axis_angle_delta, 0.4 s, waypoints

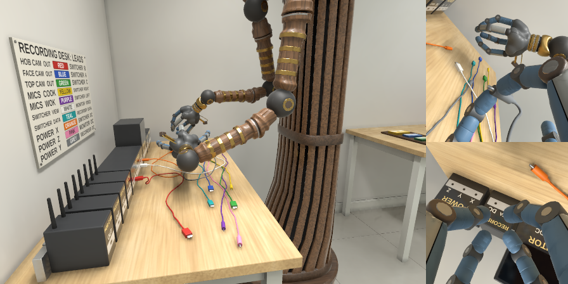R 539 -337 140, 66 -35 -66, 55 83 11, 31, tips 0 -25 179, 25 0 179, 0 25 179, -25 0 179. L 507 21 166, 1 -100 7, 14 7 99, 7, tips 0 13 161, 116 0 177, 0 -14 164, -116 0 177. Base. Camera 535 1170 436, -14 -96 -25, -99 15 -3

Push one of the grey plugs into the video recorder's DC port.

right position: 2.0 5.5 3.1; rotation: -0.67 -0.39 0.64 25.7; gripper: 3.1; thumb: 0.0 0.0 0.0; index: 0.0 0.0 0.0; middle: 0.0 0.0 0.0; ring: 0.0 0.0 0.0
left position: 0.0 0.0 -0.1; rotation: 0.77 -0.48 0.42 0.1; gripper: 0.0; thumb: 0.0 -0.5 -0.4; index: 0.0 0.0 0.0; middle: 0.0 0.9 -0.6; ring: 0.1 0.0 0.1
base: 0.0 0.0 0.0
